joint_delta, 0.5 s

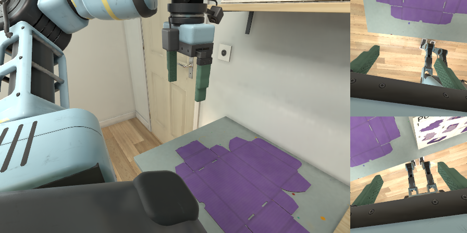R joints 134 2 -67 78 105 -116 83, 431 31 407, 0 0 -100, 0 -100 0, 110. L joints 26 117 30 114 -52 104 -144, 334 389 406, 0 0 -100, 0 -100 0, 110. Torso joints 423. Base. Head 62 32. Camera 147 78 552, 39 75 -54, 89 -47 0

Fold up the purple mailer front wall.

R500500500499499500499500 L499501500499500499499500 B474588516
